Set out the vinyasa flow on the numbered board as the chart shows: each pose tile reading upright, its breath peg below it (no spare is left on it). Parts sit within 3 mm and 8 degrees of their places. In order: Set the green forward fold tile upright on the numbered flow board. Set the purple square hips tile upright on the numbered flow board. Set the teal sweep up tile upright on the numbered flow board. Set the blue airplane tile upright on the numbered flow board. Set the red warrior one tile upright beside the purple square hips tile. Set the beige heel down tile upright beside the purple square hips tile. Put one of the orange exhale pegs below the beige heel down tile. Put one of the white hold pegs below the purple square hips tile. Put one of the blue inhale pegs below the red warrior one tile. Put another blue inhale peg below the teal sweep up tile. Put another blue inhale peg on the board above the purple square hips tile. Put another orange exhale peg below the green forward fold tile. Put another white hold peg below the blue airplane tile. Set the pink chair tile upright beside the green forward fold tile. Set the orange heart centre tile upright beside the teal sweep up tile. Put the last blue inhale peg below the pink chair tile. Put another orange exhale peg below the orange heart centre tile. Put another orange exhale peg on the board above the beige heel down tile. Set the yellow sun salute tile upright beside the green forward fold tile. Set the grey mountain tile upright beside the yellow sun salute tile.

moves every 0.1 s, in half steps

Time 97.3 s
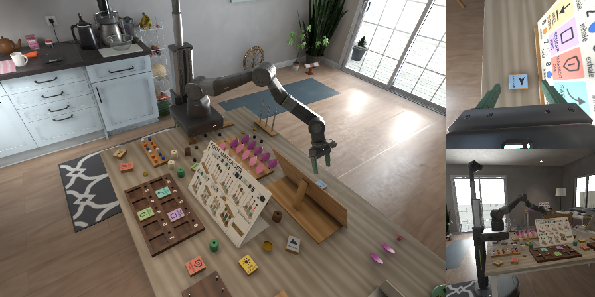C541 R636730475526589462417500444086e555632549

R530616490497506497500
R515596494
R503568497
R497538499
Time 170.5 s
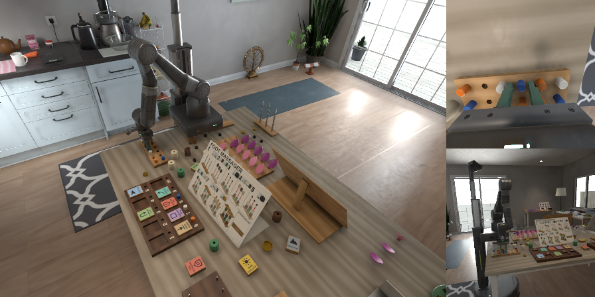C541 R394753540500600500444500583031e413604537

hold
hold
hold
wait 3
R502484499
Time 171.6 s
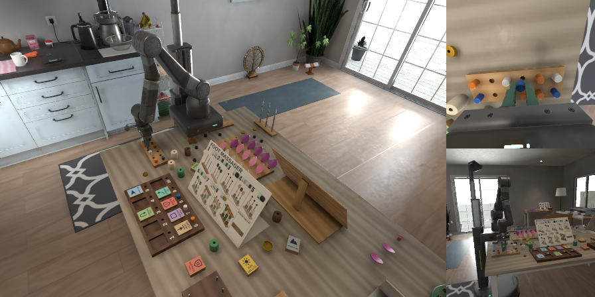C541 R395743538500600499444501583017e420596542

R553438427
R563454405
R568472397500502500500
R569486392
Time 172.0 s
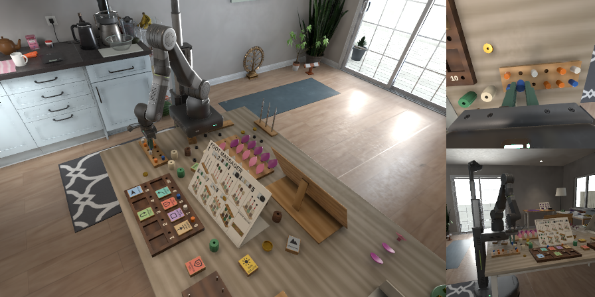C541 R407733520500600500445500583017e437589540

R571494394
R571498394499502498500
R571500394
R571504392
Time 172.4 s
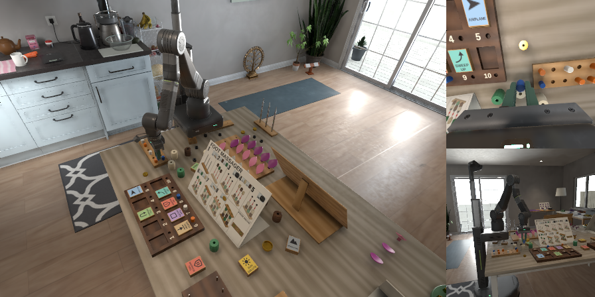C541 R422732496500600500446500584017e449592531

R571506392
R569512394
R567522400498502501500
R556536419
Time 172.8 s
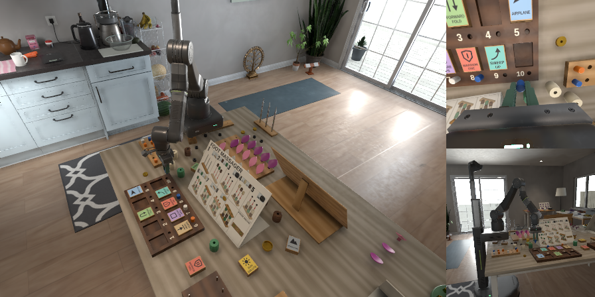C541 R437735474500600500446499584017e459600520

R540544443
R518544471
R505538491
R501524502
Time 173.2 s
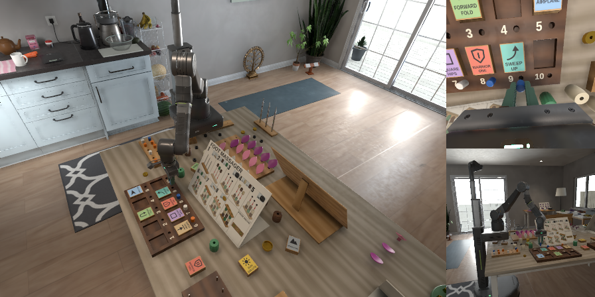C541 R442745465500600500447500585017e462608512

R500512504
hold
R501500502
hold
R501498502
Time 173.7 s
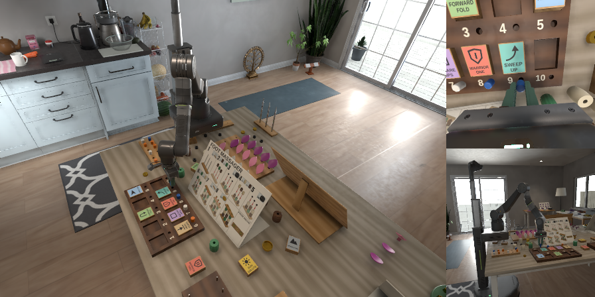C541 R442747465500600500447500585017e462609511

hold
hold
R500498504
R498496505
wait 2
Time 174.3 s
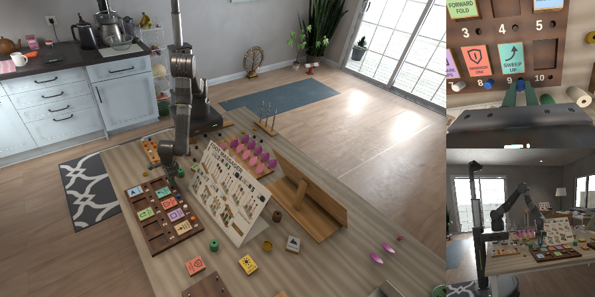C541 R442746466500600500447500585017e462609511

hold
R501500502
R503504501
R503508501
R503510501
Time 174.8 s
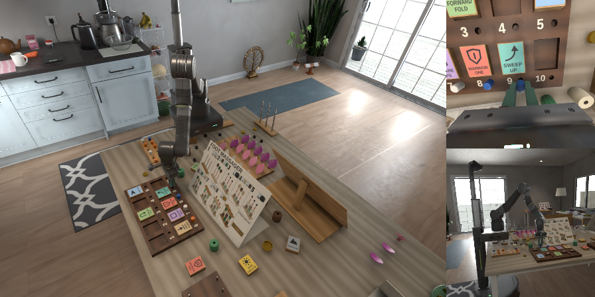C541 R442748466500600500447500585017e462610510

R501510502
R501510504
R500510504
R501510502
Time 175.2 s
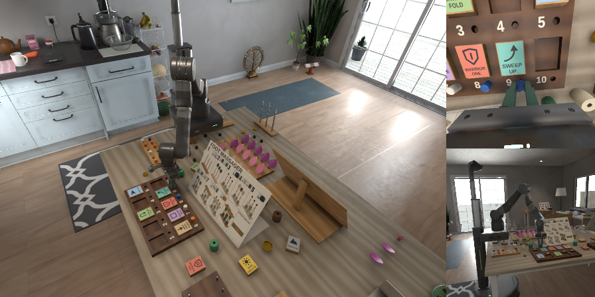C541 R442750466500600500447500585017e462612509

R501510502
R501510502
R501508502
R501508502
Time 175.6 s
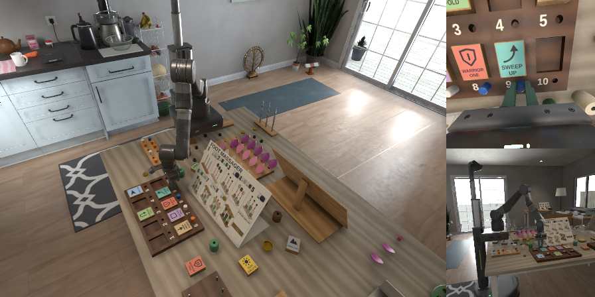C541 R442753466500600500447500585017e462613508

R501510502
R501498502
hold
hold
hold
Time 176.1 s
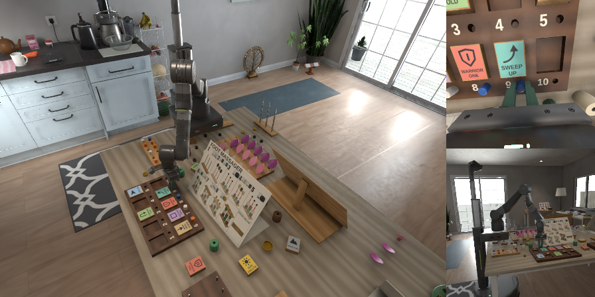C541 R442753466499600500447500585017e462614508

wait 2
R501498502500500500510
R501498502499500498508
hold
R501498502500500500500
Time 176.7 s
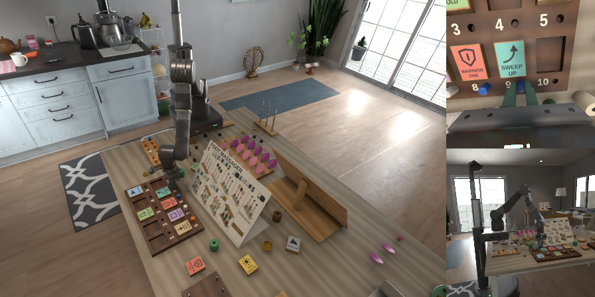C541 R442753466500600500447500585017e461614508

hold
hold
hold
hold
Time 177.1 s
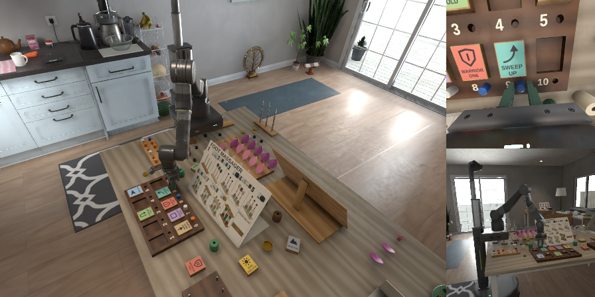C541 R442753466500600500447500585025e462614508

hold
R500488504
R500472504
R494456513
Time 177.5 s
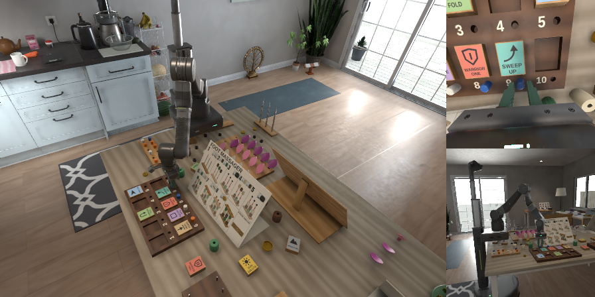C541 R442749466500600500447500585025e462612509

R487444527500500500505
R471446557
R456458589
R446472608
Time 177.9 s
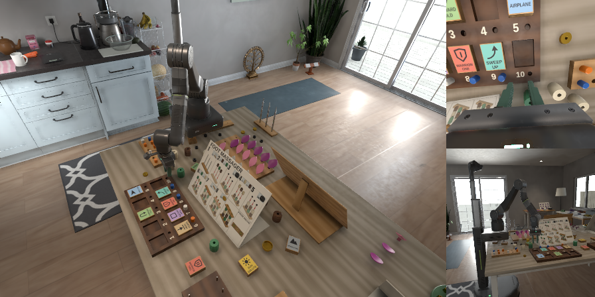C541 R435739480500600500447500585030e458601518

R442482614
R441490616500498500500
R442494618
R441496616
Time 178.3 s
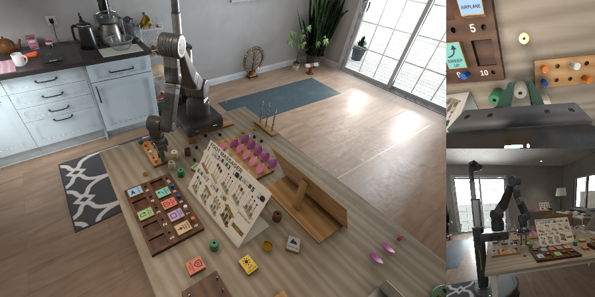C541 R422737505500600500446501584030e448594529

R442498614
R443498616
R441498616501498502500
R441498616
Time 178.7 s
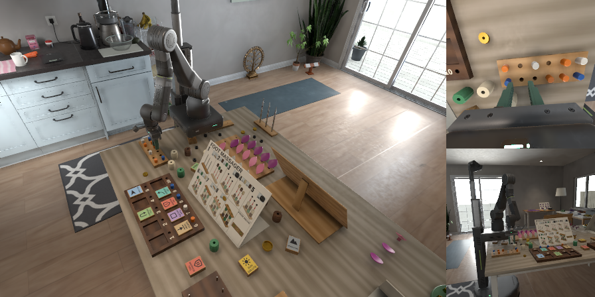C541 R410737529500600500445501584030e437590539

R442500614
R442504614
R441508615
R448514605
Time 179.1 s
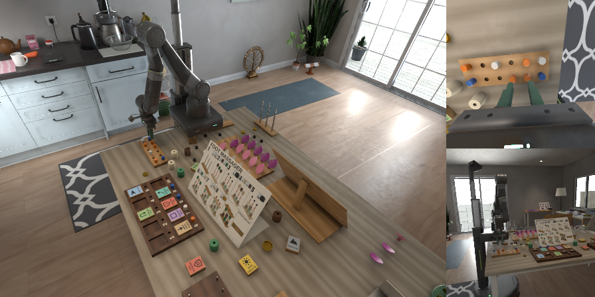C541 R397738553500600499445501584030e422590551

R456522589
R472530559
R485534528
R496528506
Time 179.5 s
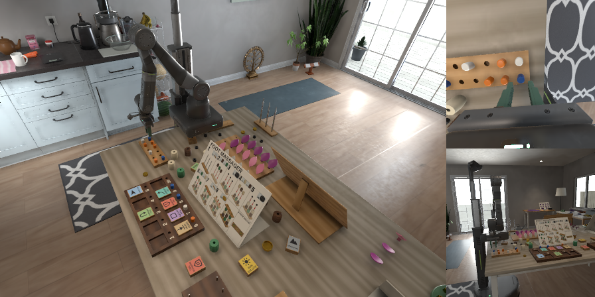C541 R392745564500600500445500584030e410595556

R500518500
R502510499500498500500
hold
hold
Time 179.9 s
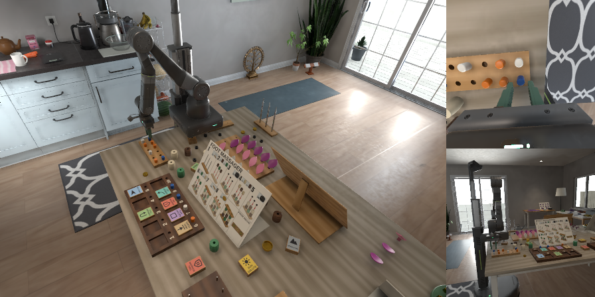C541 R392747564500600500444500583030e407597555

hold
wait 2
R503500497
hold
hold
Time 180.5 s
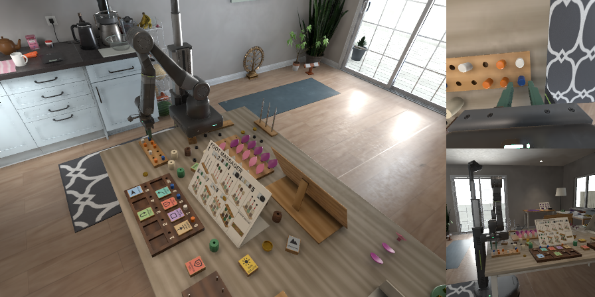C541 R392747563500600500444500583030e407597554

hold
R501516502
R501532502
R501532502
R501522502
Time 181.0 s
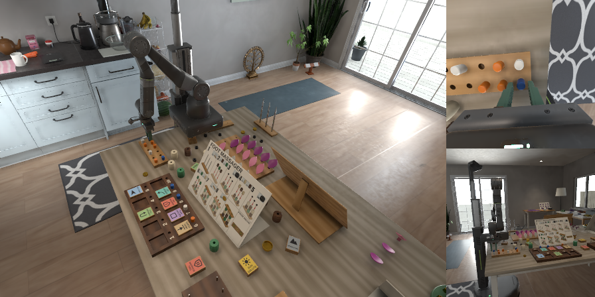C541 R392752564500600500444500583030e403602552

R503510501
hold
hold
R502498499500500500469
hold
